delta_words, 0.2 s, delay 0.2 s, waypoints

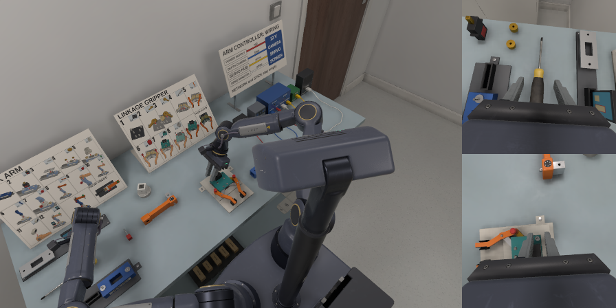R -146 947 684, -36 89 -30, -65 0 76, 23. L -604 949 323, -43 82 -37, -65 0 76, 62. Base. Camera 1007, -5 76 65, 100 6 0

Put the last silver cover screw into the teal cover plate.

R up 20 away 70 tipaway 6 cw 6 tipright 7 open 18 L down 1 away 1 B500500500
